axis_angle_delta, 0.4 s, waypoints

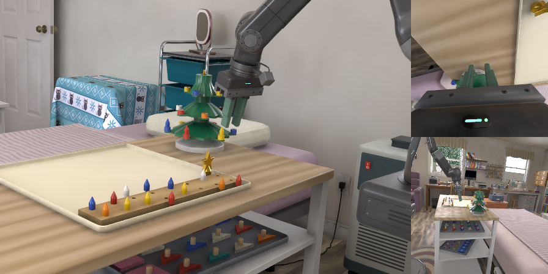R 522 129 903, 25 -3 -97, 10 100 -1, 22. Base. Camera -380 1074 1158, 70 -67 -22, -68 -73 6

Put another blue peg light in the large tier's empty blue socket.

position: -7.1 14.7 -0.1; rotation: 0.01 0.04 1.00 9.6
base: 0.0 0.0 0.0
